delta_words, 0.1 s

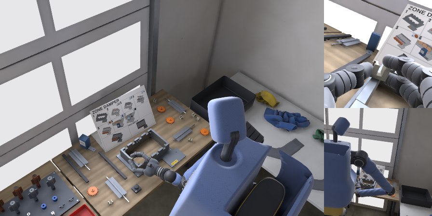R -92 1647 1135, -87 7 48, 44 -32 84, 13, tips 0 -18 175, 15 16 177, -15 18 178. Base. Camera 1736, 4 72 69, 100 -5 0

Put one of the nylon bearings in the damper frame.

R right 0 tipaway 0 close 13t500504500i500498500m500494498 B500500500
